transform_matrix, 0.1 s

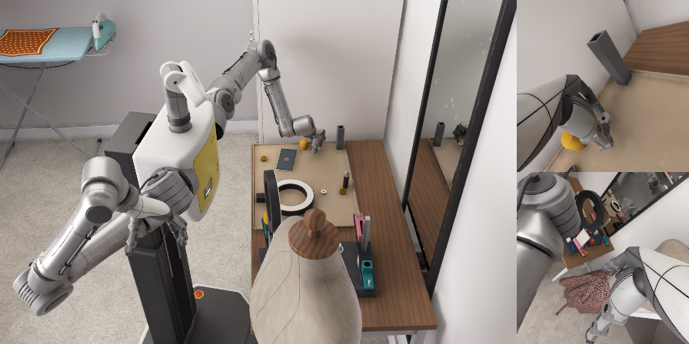R 129 -425 571, -3 -23 -97, 76 63 -17, 104, tips 9 -10 133, 25 112 135, 7 113 135, -11 113 131. L 384 677 22, 1 3 -100, -28 -96 -3, 8, tips 17 -34 122, 18 -69 123, 7 -47 73, -11 -43 65. Base. Camera 588 -1190 1515, -19 73 -65, 98 22 -4
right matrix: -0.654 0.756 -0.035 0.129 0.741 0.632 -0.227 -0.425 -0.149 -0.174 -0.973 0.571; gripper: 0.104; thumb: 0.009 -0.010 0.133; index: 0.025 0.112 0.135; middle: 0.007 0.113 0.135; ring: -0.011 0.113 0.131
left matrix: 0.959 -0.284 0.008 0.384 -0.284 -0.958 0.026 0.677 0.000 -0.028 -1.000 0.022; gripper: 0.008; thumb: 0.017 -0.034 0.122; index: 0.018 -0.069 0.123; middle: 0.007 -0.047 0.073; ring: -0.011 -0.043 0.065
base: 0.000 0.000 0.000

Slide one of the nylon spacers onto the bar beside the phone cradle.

right matrix: -0.654 0.756 -0.035 0.129 0.742 0.632 -0.225 -0.425 -0.148 -0.173 -0.974 0.571
left matrix: 0.959 -0.284 0.007 0.386 -0.284 -0.958 0.025 0.665 0.000 -0.026 -1.000 0.040; gripper: 0.004; thumb: 0.017 -0.036 0.121; index: 0.018 -0.067 0.122; middle: 0.007 -0.047 0.071; ring: -0.011 -0.044 0.064
